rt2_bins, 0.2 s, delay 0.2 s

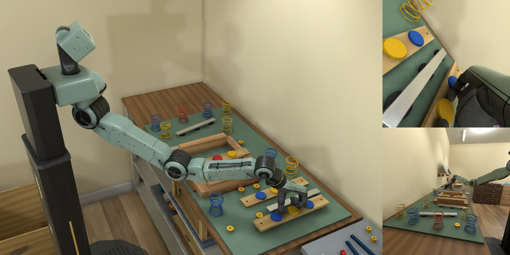R 625 -622 53, -5 -31 -95, 99 -16 0, 23, tips 22 26 129, 23 85 130, 8 52 81, -13 49 72. Camera -312 -1288 1112, 48 71 -52, 83 -56 -1

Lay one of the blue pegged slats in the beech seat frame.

0 133 163 137 128 128 128 236 128 128 128 128 128 128 128 128 128 128 128 127
